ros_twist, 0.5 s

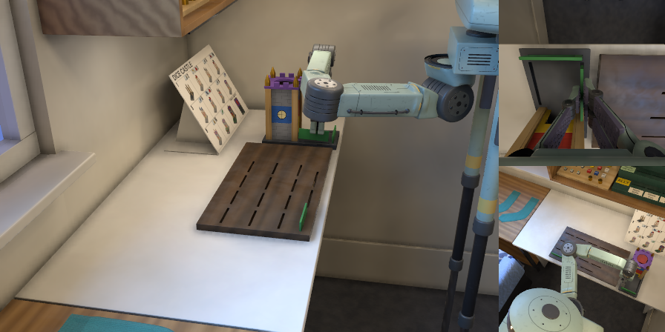R 592 -190 70, 5 0 -100, 0 100 0, 4. Base. Camera 410 1566 770, 21 -88 -43, -98 -22 -3

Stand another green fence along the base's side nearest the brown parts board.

twist: {linear: {x: -0.003, y: 0.000, z: -0.032}, angular: {x: -0.02, y: 0.11, z: 0.00}}
gripper: {position: 0.000}
cmd_vel: {linear: {x: 0.000, y: 0.000}, angular: {z: 0.000}}
